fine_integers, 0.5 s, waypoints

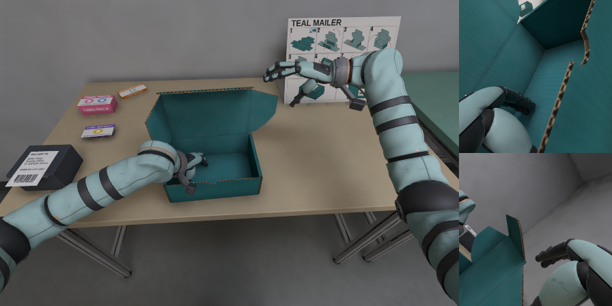R 593 -126 232, 15 65 -75, 10 74 66, 81, tips 13 -11 103, 18 89 104, 4 90 105. L 495 95 13, 3 -1 -100, -90 43 -3, 81, tips 12 11 103, 18 -89 104, 3 -90 105. Base. Head 0 42. Camera 133 0 526, 66 0 -75, 0 -100 0
59343,-12617,23159,2276,28316,10720,8060,1277,-1070,10315,1756,8907,10422,388,9006,10502,49502,9530,1256,-16651,26379,-310,8060,1245,1084,10270,1756,-8868,10401,323,-8996,10478,0,0,0,-14,7341

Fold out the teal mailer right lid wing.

60925,-15473,21090,5622,29401,6348,8060,1323,-1072,10300,1756,8910,10419,392,9005,10511,49489,9610,296,-16679,26609,28,7072,1269,518,10389,1757,-8875,10398,500,-8984,10616,-5,3,4,-18,7340
